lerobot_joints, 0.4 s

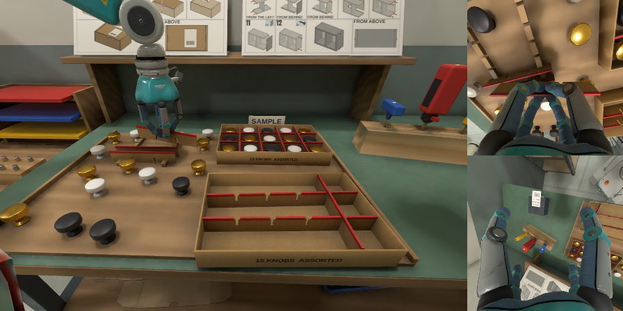R joints 130 21 -95 58 -69 104 147, 496 -42 448, 24 -34 -91, 4 94 -34, 126, tips 0 -73 123, 72 0 123, 0 72 123, -72 0 123. L joints 72 88 -93 112 -90 62 13, 382 433 88, -1 1 -100, 90 -43 -1, 4, tips 0 9 122, 9 0 123, 0 -8 122, -8 0 123. Torso joints 470. Base. Head 37 32. Camera 148 54 284, 68 51 -53, 60 -80 0
{"right_j1.pos": 130.3, "right_j2.pos": 21.4, "right_j3.pos": -94.9, "right_j4.pos": 58.4, "right_j5.pos": -68.8, "right_j6.pos": 103.5, "right_j7.pos": 146.9, "right_grip.pos": 100, "right_thumb_x.pos": 0.0, "right_thumb_y.pos": -72.6, "right_thumb_z.pos": 123.2, "right_index_x.pos": 72.4, "right_index_y.pos": 0.0, "right_index_z.pos": 123.3, "right_middle_x.pos": 0.0, "right_middle_y.pos": 72.4, "right_middle_z.pos": 123.3, "right_ring_x.pos": -72.4, "right_ring_y.pos": 0.0, "right_ring_z.pos": 123.3, "left_j1.pos": 71.7, "left_j2.pos": 87.9, "left_j3.pos": -93.4, "left_j4.pos": 111.6, "left_j5.pos": -90.4, "left_j6.pos": 61.9, "left_j7.pos": 12.6, "left_grip.pos": 3, "left_thumb_x.pos": 0.0, "left_thumb_y.pos": 9.2, "left_thumb_z.pos": 122.5, "left_index_x.pos": 9.0, "left_index_y.pos": 0.0, "left_index_z.pos": 122.8, "left_middle_x.pos": 0.0, "left_middle_y.pos": -8.3, "left_middle_z.pos": 122.3, "left_ring_x.pos": -7.9, "left_ring_y.pos": 0.0, "left_ring_z.pos": 122.9, "t1.pos": 469.6, "forward.pos": 0.0, "left.pos": 0.0, "turn_left.pos": 0.0, "pan.pos": 37.0, "tilt.pos": 32.1}

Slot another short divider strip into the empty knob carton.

{"right_j1.pos": 130.3, "right_j2.pos": 21.4, "right_j3.pos": -94.8, "right_j4.pos": 58.4, "right_j5.pos": -68.8, "right_j6.pos": 103.5, "right_j7.pos": 146.9, "right_grip.pos": 100, "right_thumb_x.pos": 0.0, "right_thumb_y.pos": -72.5, "right_thumb_z.pos": 123.2, "right_index_x.pos": 72.3, "right_index_y.pos": 0.0, "right_index_z.pos": 123.3, "right_middle_x.pos": 0.0, "right_middle_y.pos": 72.3, "right_middle_z.pos": 123.3, "right_ring_x.pos": -72.3, "right_ring_y.pos": 0.0, "right_ring_z.pos": 123.3, "left_j1.pos": 74.2, "left_j2.pos": 78.3, "left_j3.pos": -91.7, "left_j4.pos": 115.8, "left_j5.pos": -93.6, "left_j6.pos": 67.2, "left_j7.pos": 11.9, "left_grip.pos": 0, "left_thumb_x.pos": 0.0, "left_thumb_y.pos": 3.7, "left_thumb_z.pos": 119.5, "left_index_x.pos": -0.2, "left_index_y.pos": 1.0, "left_index_z.pos": 117.8, "left_middle_x.pos": 0.0, "left_middle_y.pos": -1.0, "left_middle_z.pos": 118.2, "left_ring_x.pos": 1.3, "left_ring_y.pos": 1.0, "left_ring_z.pos": 117.8, "t1.pos": 469.7, "forward.pos": -0.3, "left.pos": 0.0, "turn_left.pos": 0.0, "pan.pos": 37.0, "tilt.pos": 32.1}
